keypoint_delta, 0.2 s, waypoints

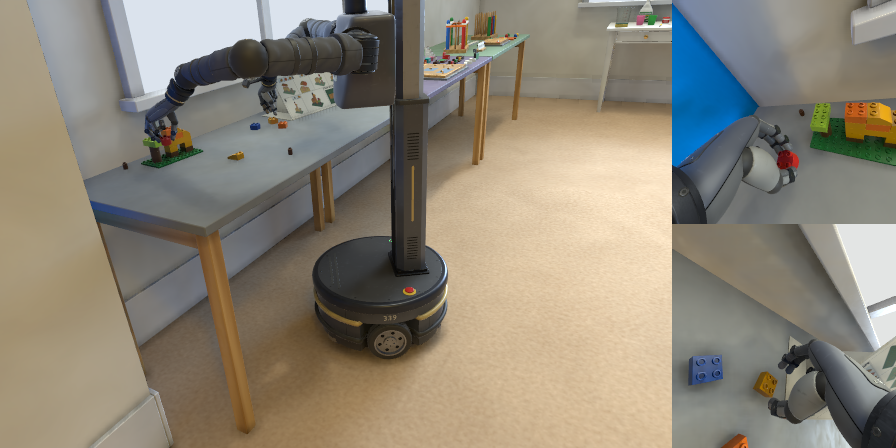R -298 455 2016, 23 96 13, -52 1 85, 46, tips 15 16 124, 23 77 126, 6 77 125, -10 40 66, -21 40 59. L -559 392 1477, -7 98 19, 99 5 11, 23, tips 15 -27 124, 24 -63 125, 5 -67 125, -10 -41 57, -22 -41 51. Base. Camera 1266, -3 44 90, 100 6 0

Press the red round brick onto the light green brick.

R500499500499500499499500499t500500500i500500500m500500500r500500500l500500500 L458491536486497506516497515t502478493i498510497m500511496r500500500l501501500 B500500500
